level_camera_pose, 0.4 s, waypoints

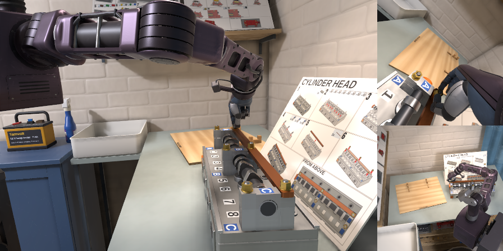R 131 165 710, 0 100 0, 0 0 100, 3, tips 16 27 90, 15 49 93, 5 37 59, -8 35 53, -19 34 47. Base. Camera 294, -1 21 98, 100 5 0
R533541427500600500500500600003t500500500i500500500m500500500r500500500l500500500 B500500500

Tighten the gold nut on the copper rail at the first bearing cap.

R533541427500600500500500600008t491497500i507503500m500500499l500500499
